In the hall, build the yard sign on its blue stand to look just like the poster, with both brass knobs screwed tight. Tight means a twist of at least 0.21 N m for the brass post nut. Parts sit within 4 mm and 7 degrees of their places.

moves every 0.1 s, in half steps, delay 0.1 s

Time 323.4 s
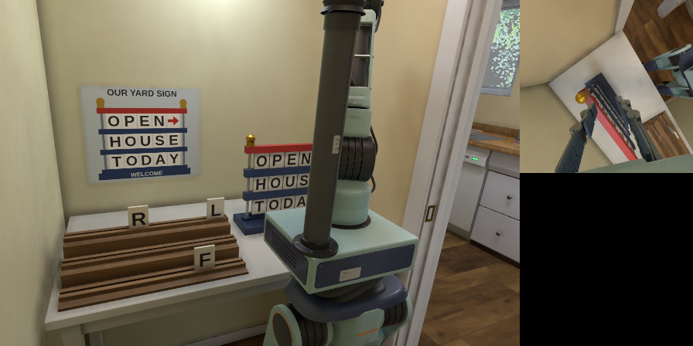C517 R572539546500600501508501400044e558461462

R487488410
R489492428
R492494450
R495498476
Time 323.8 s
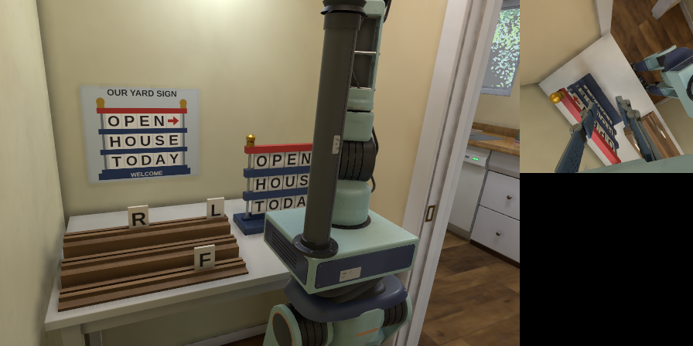C517 R569536527500600501508501400044e557456441

hold
hold
hold
hold
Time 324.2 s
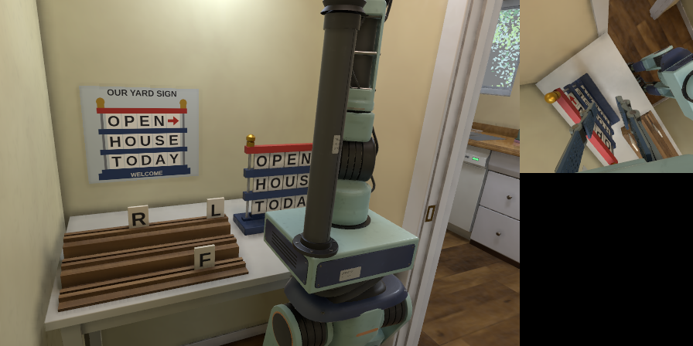C517 R569536527500600500508500400044e557456440

hold
hold
hold
hold
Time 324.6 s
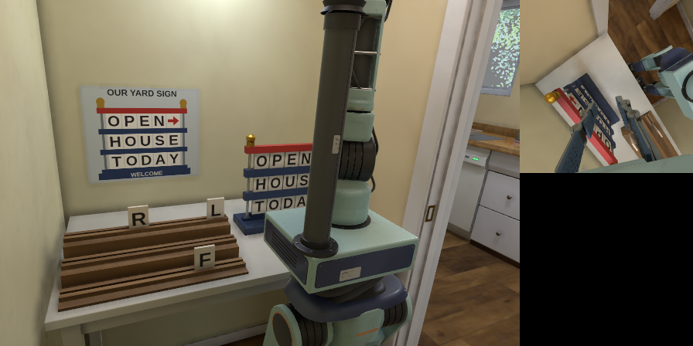C517 R569536527500600500508500400044e557456441

hold
hold
hold
hold
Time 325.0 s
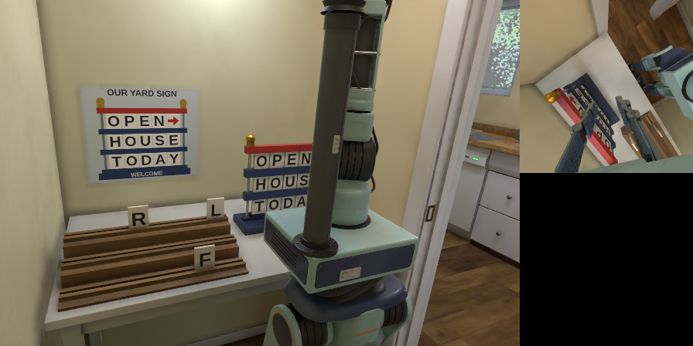C517 R569536527500600500508500400044e557456441

done
